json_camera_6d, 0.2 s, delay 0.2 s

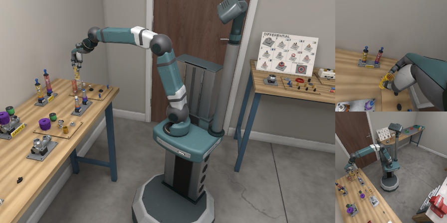R -496 -238 1386, -23 90 36, -73 -41 55, 11, tips 15 29 124, 16 64 125, 7 45 63. Base. Camera 790, 6 -84 -54
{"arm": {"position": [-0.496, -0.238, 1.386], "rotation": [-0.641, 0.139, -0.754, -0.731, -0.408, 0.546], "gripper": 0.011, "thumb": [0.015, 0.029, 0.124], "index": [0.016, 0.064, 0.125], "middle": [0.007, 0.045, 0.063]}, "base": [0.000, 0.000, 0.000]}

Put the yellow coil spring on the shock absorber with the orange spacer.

{"arm": {"position": [-0.481, -0.194, 1.306], "rotation": [-0.540, 0.190, -0.820, -0.817, -0.349, 0.458], "gripper": 0.000, "thumb": [0.016, 0.041, 0.121], "index": [0.017, 0.053, 0.122], "middle": [0.007, 0.045, 0.063]}, "base": [0.000, 0.000, 0.000]}
